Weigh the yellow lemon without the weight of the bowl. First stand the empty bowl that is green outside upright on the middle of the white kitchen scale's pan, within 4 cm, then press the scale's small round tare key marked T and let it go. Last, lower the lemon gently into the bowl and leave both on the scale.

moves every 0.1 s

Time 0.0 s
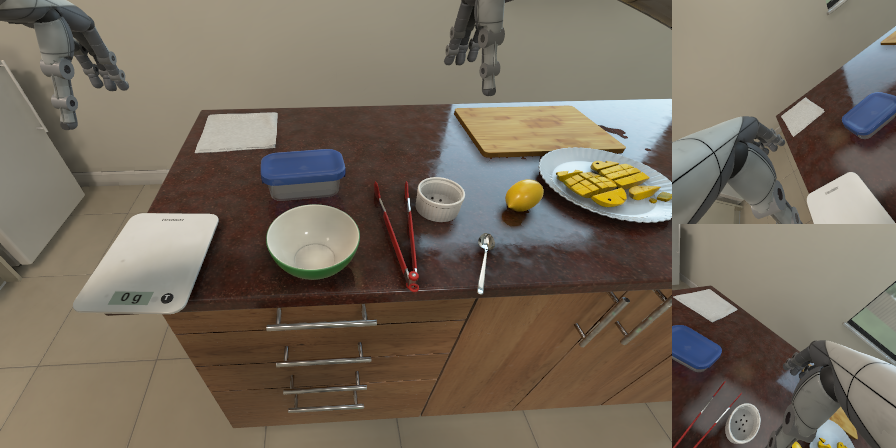C543 R546539377500600500495500600104t509490633i525612635m507613635r489613631e617530313 L418543363500600500505500400103t509510633i525388635m506387635r489387631e359535287

R500499499 L500499499
R500497499 L500497499
R500493499e499495501 L500493499e501495502
R501486498e499488501 L501486498e501488502
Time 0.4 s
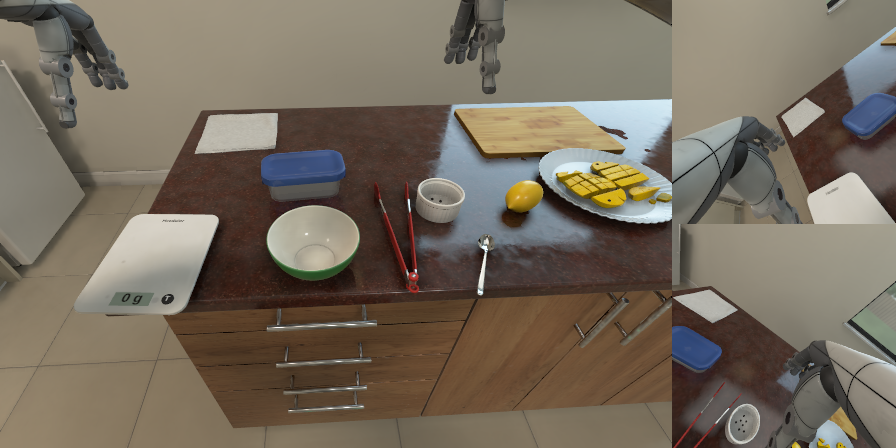C543 R546539377500600500495500600104t509490633i525612635m507613635r489613631e617530313 L418543363500600500505500400103t509510633i525388635m506387635r489387631e359536286

R501480498e499482501 L501479498e501482502
R501475498e498479502 L501474498e502479503
R500472499e497476502 L500472499e502477503
R500475499e498478502 L500476499e501479502
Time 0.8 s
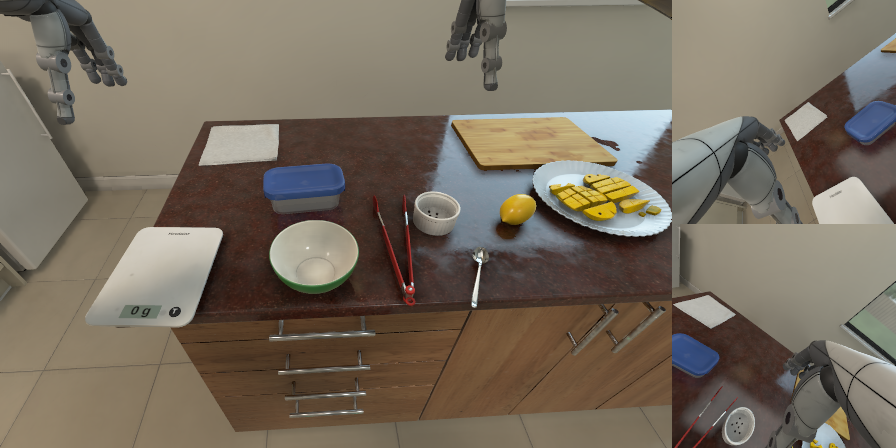C542 R546537377500600500495500600104t509490633i525612635m507613635r489613631e617530313 L418541363500600500505500400103t509510633i525388635m506387635r489387631e359535287

R500477499e499479501 L500478499e501479502
R500478499e499479501 L501477499e501479502
R501477499e499479501 L501476499e501479502
R501478498e499480501 L500477498e501480502
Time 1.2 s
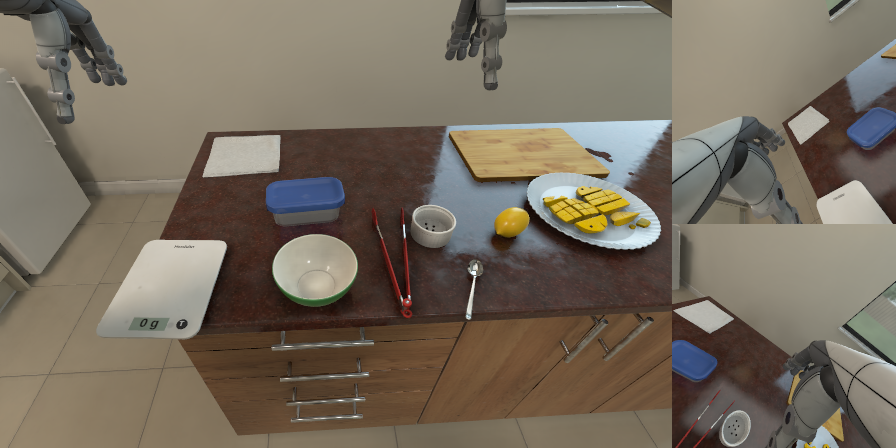C543 R546537377500600500495500600104t509490633i525612635m507613635r489613631e617530313 L418541363500600500505500400103t509510633i525388635m506387635r489387631e360535287

R500479498e499481501 L500479499e501481502
R500480499e498482502 L500480499e501482502
R500479499e498482502 L500480499e501481502
R501480499e499481501 L501480499e501481502
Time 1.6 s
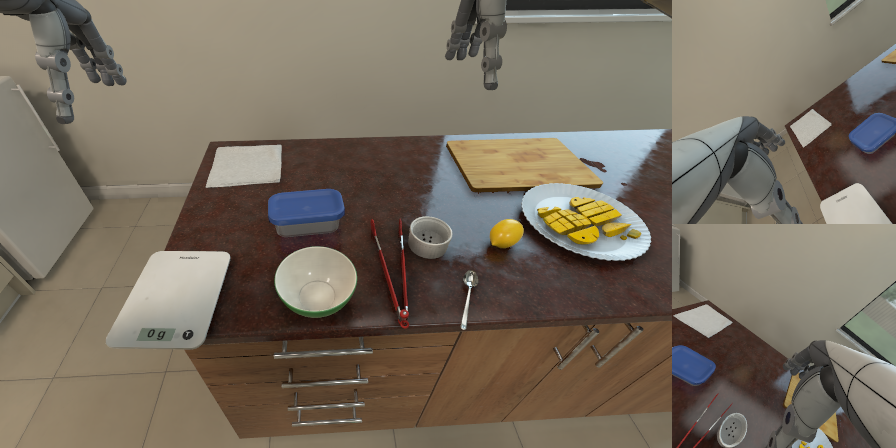C543 R546537377500600500495500600104t509490633i525612635m507613635r489613631e617530313 L418542363500600500505500400103t509510633i525388635m506387635r489387631e360535287

R501480498e499481501 L501480498e501482502
R501479498e499481502 L501479498e501482502
R500479499e499481502 L500479498e501480502
R500482499e500481501 L500482499e500480501
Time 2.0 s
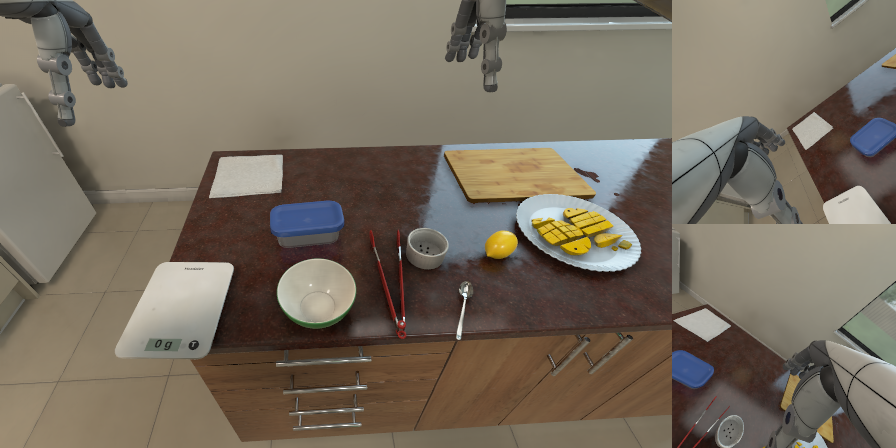C543 R546538377500600500495500600104t509490633i525612635m507613635r489613631e617530313 L418543363500600500505500400103t509510633i525388635m506387635r489387631e359536287

R500488499e500486501 L500487499e501486501
R500494498
hold
hold
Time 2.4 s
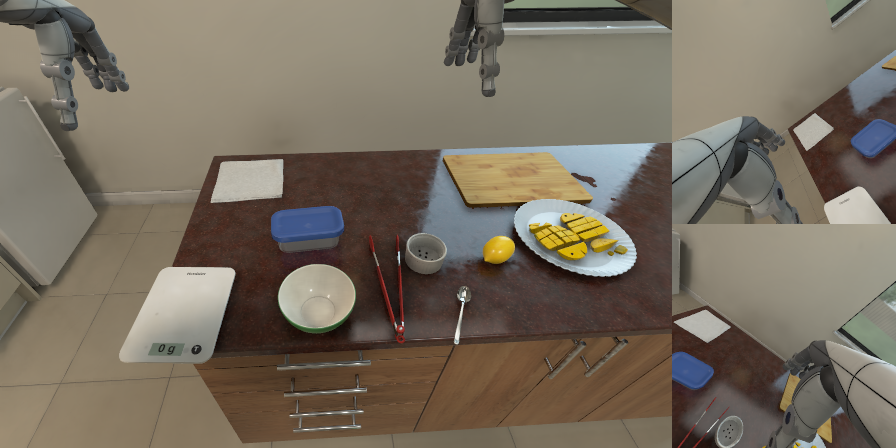C542 R546539377500600500495500600104t509490633i525612635m507613635r489613631e618529313 L418544363500600500505500400103t509510633i525388635m506387635r489387631e359535286

hold
hold
R499502496501498501500t500501500i500499500m500498500r500498500
R497508493502496501500t501505501i500495501m500495500r500495500
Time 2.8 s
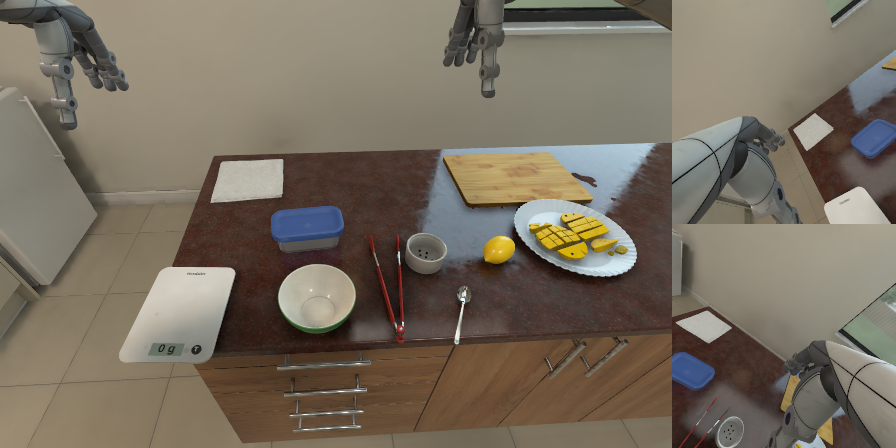C543 R546540377499600501493499600104t509491633i525611635m507612635r489612631e618530313 L418544363500600500505500400103t509510633i525388635m506387635r489387631e359535286

R494518489503492502500t501508501i500492501m500492500r500492500
R491525485504488503500t502510500i500490500m500490500r500490500
R490531482505485504500t502510500i500490500m500489500r500489500
R488535480505483505500t502509500i500491499m500489500r500489500
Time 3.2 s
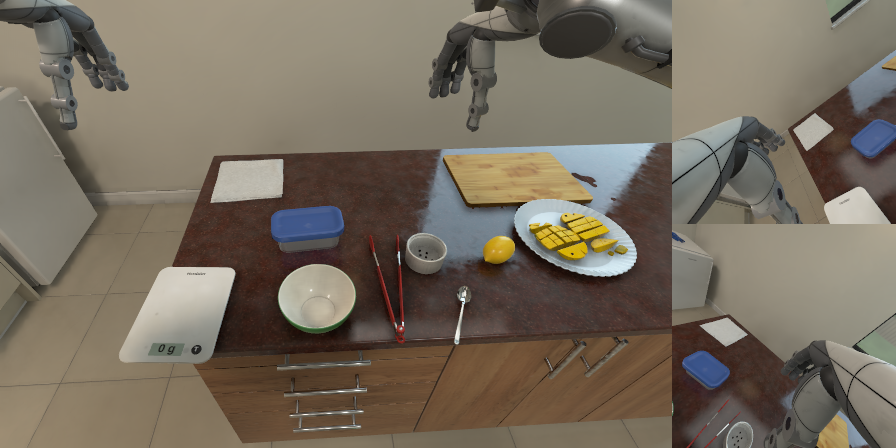C543 R541551371495600506475492597080t511503634i525599636m506599635r489599631e624537309 L418543363500600500505500400103t509510633i525388635m506387635r489387631e359535286

R487537479506482505500t502509500i500491500m500489500r500489500
R486537479506482506500t502510500i500490500m500489500r500489500
R486537478505483506500t502511500i500489500m500489500r500489500
R487537479505483505500t502510500i500489500m500489500r500489500
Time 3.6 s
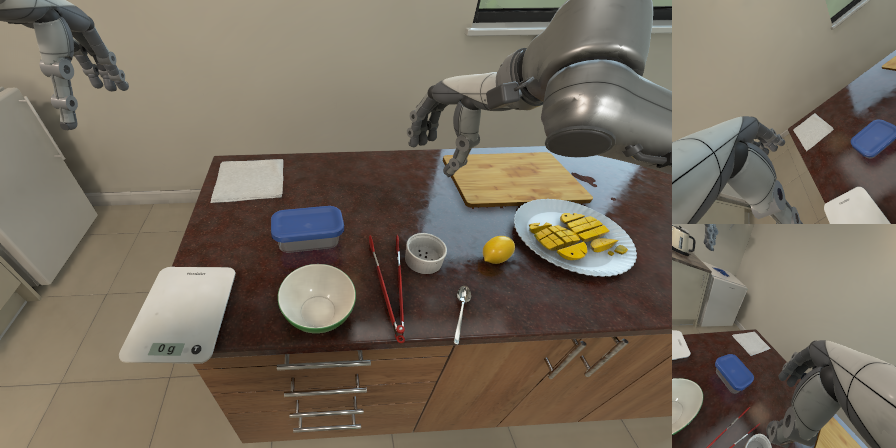C542 R535567363485598512453482586055t513515634i525586636m506586635r489586631e631550301 L418543363500600500505500400103t509510633i525388635m506387635r489387631e359535286

R487537479506483505500t502510500i500490500m500495500r500495500
R487537479506483505500t501503500i500495500m500495500r500495500
R487537479505483505500t500502500i500497500m500496500r500497500
R486537480505482505500t500503500
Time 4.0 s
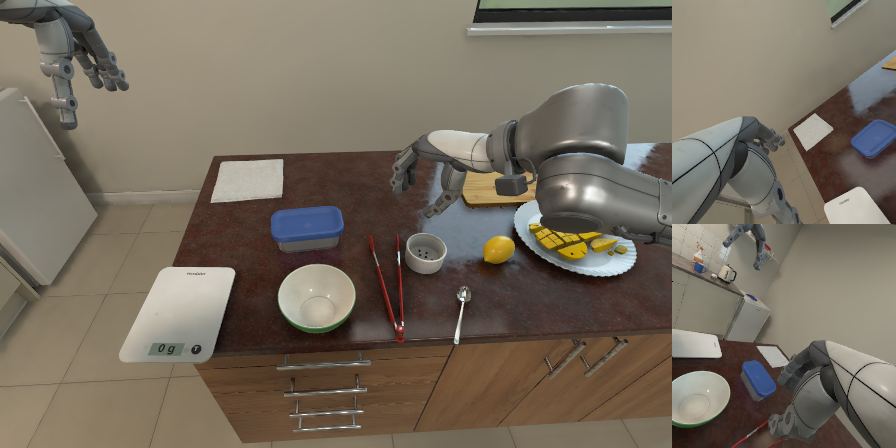C542 R529582355475596516435472570042t514521634i525579636m506579635r489579631e635563293 L418543363500600500505500400103t509510633i525388635m506387635r489387631e359535287

R486537480506482505500t501510499i500493499m500498500
R487537481506483505500t500500501i500499500
R487536482506483505500t500501500i500499500
R486537482505483505500t499497500i500503500
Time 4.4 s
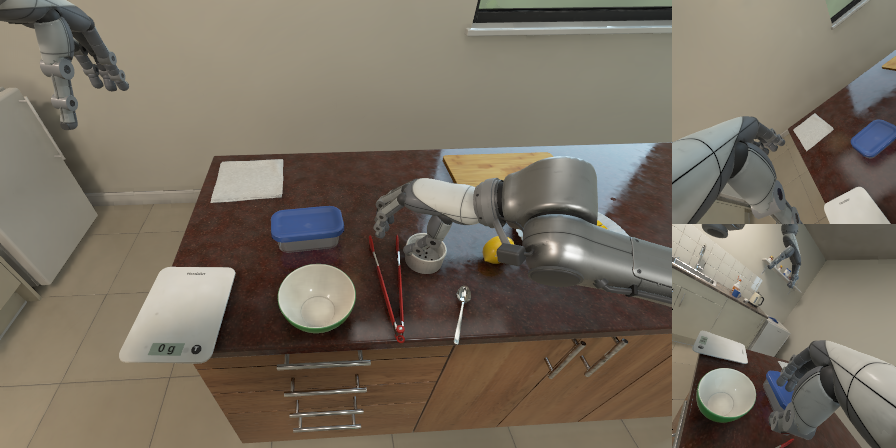C542 R523598348465592517422461549037t514524634i525576635m506577635r489579631e637575286 L418543363500600500505500400103t509510633i525388635m506387635r489387631e359535287

R485539482505484504500
R484542483504486504500
R483541484503489504500
R485538486503491503500
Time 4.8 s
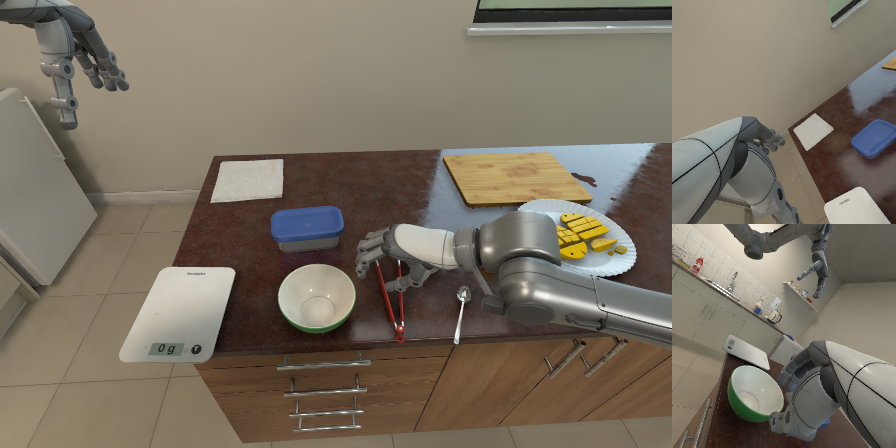C542 R516615341457589515417454531038t514524634i525578635m506577635r489579631e635583283 L418543363500600500505500400103t509510633i525388635m506387635r489387631e359535287

R489527489503493502500
R493517493501496501500
R497507496500498500500
R499502498
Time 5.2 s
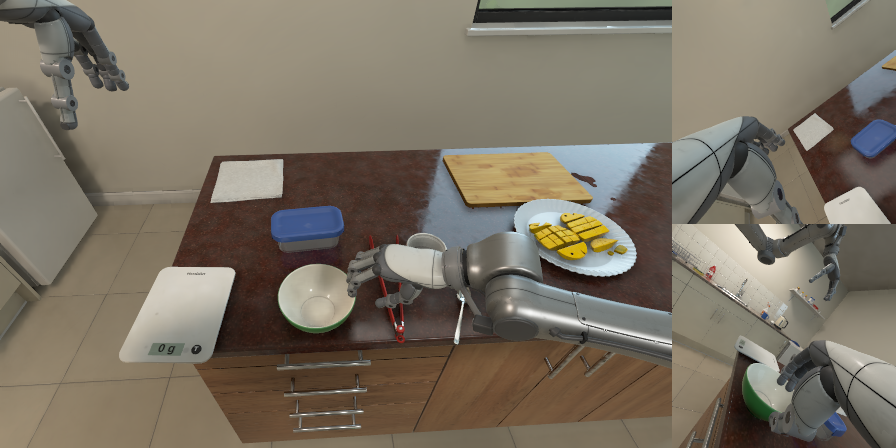C542 R513621339455588514416453526038t514524634i525578635m506577635r489579631e633587283 L418543363500600500505500400103t509510633i525388635m506387635r489387631e359535287

hold
hold
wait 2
R501498499
hold
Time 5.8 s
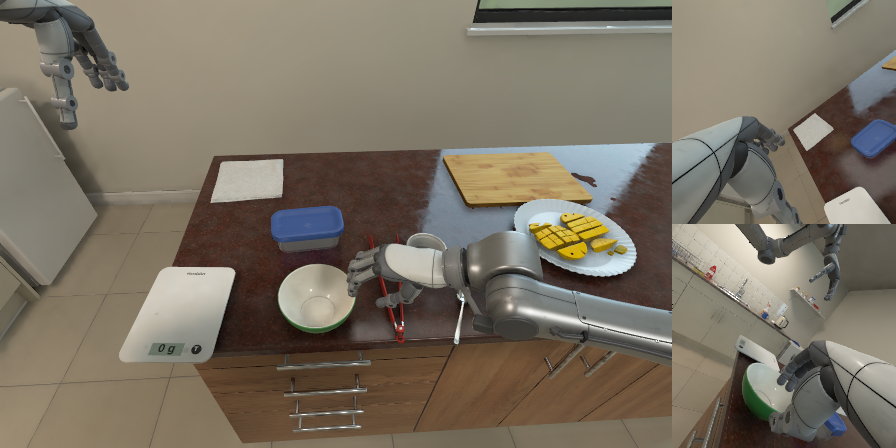C542 R513621339455588514416453526038t514524634i525578635m506577635r489579631e633587283 L418543363500600500505500400103t509510633i525388635m506387635r489387631e359535287

hold
R500499498
hold
R499500499
R498503499
R495508500
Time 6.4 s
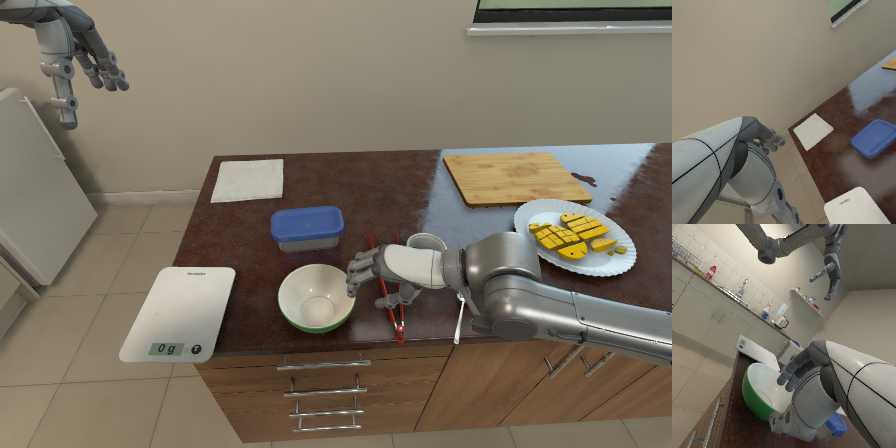C542 R512622339455588513416453526038t514524634i525578635m506577635r489579631e633588283 L418543363500600500505500400103t509510633i525388635m506387635r489387631e359535287

R491516501
R488521502
R488521502
R490519502t500501500i500499500m500498500r500498500
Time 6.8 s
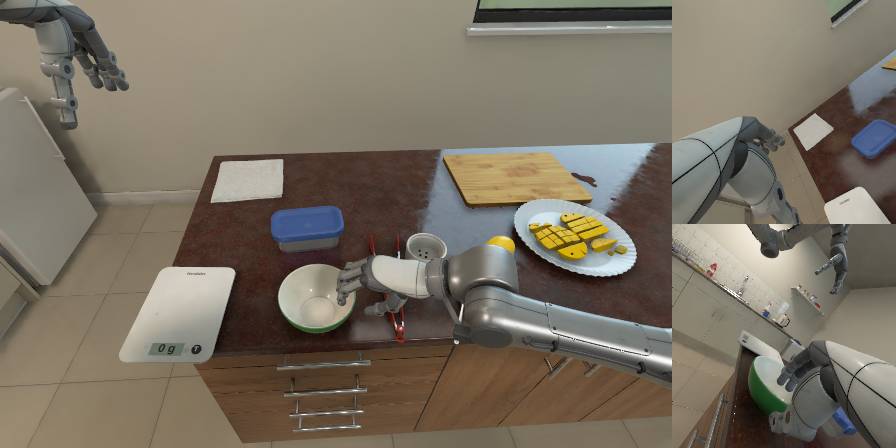C542 R508630340455588513416453526038t514524634i525578635m506577635r489579631e629595284 L418543363500600500505500400103t509510633i525388635m506387635r489387631e359535287

R492514501t501504500i500496500m500495500r500495500
R495510500m500495500r500495500
R497505499t501504500i500496500m500495500r500495500
Rt500503500i500496500m500495500r500495500
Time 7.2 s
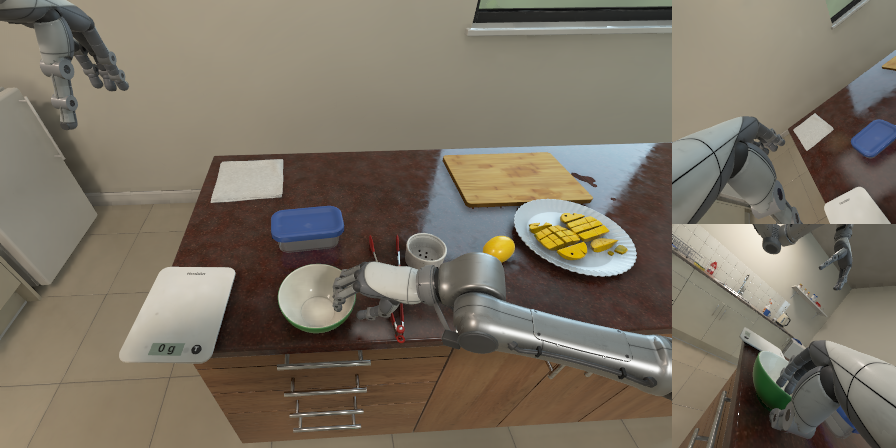C542 R506634341455588513416453526028t515528634i525573635m506572635r489573631e626599284 L418543363500600500505500400103t509510633i525388635m506387635r489387631e359535287

R500499499t500503500i500496500m500495500r500495500
Rt500503500i500496500m500495500r500495500
Rt501503500i500496500m500495500r500495500
Rt501503500i500496500m500495500r500495500
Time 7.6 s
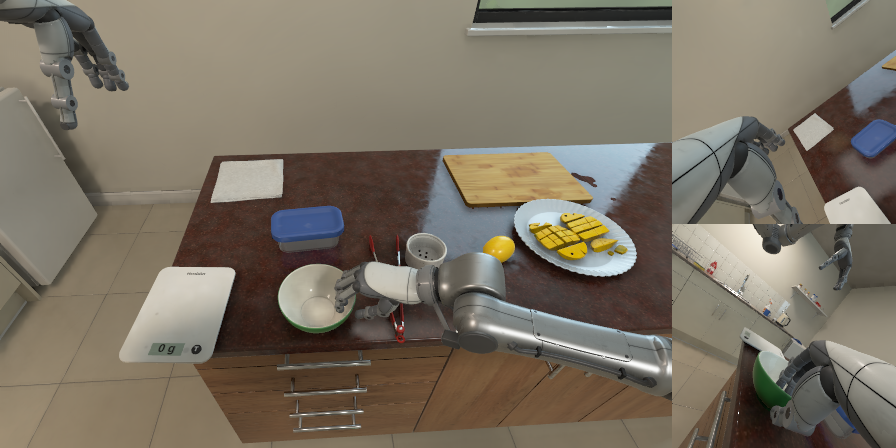C542 R506634341455588514416453526019t515531634i525568635m506565635r489566631e626599284 L418543363500600500505500400103t509510633i525388635m506387635r489387631e359535287

Rt501503500i500496500m500495500r500495500
Rt501503500i500496500m500495500r500495500
Rt501504500i500496500m500495500r500495500
Ri500496500m500495500r500495500
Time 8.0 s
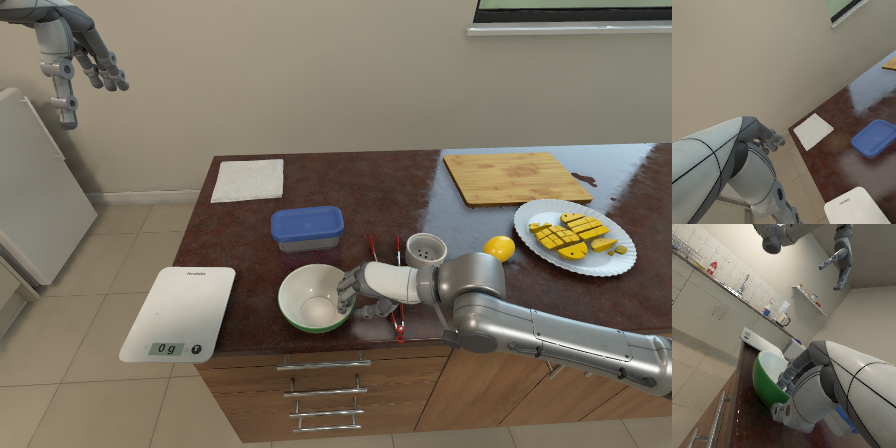C542 R506634341455588514416453526010t516535634i525563635m506559636r489561632e626599284 L418543363500600500505500400103t509510633i525388635m506387635r489387631e359535287

Rt501504500i500496500m500495499r500500499
Rt500501500i500495500
Rt500499500i500495500m500500499
Rt500501500i500499500m500499500
